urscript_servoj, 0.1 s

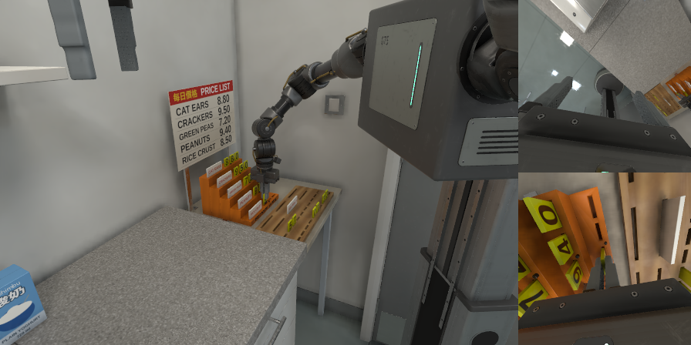R joints 50 68 -95 86 -46 -11 -137, 358 -544 862, 1 0 -100, -87 49 0, 5. L joints 140 14 -133 79 -75 52 144, 563 220 1422, 0 0 -100, 0 -100 0, 110. Torso joints 937. Base. Camera 405 584 1435, -2 -92 -38, -100 3 -2
servoj([0.8723, 1.1860, -1.6655, 1.4993, -0.7985, -0.1970, -2.3876]) # right
rq_move(244) # right
servoj([2.4357, 0.2359, -2.3148, 1.3846, -1.3006, 0.9020, 2.5181]) # left
rq_move(0) # left
set_torso([0.937])
set_base([0.000, 0.000, 0.0000])

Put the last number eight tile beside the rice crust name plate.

servoj([0.8583, 1.1705, -1.6686, 1.4736, -0.7805, -0.1925, -2.3961]) # right
rq_move(255) # right
servoj([2.4354, 0.2355, -2.3153, 1.3837, -1.3006, 0.9023, 2.5175]) # left
